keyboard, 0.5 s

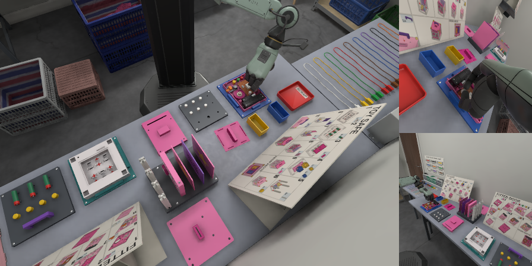R 243 725 579, 0 100 1, -62 1 -79, 0, tips 23 42 129, 25 67 131, 8 54 77, -13 51 68. Base. Camera 770, 1 89 45, 100 -1 0

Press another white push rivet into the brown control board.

> f12
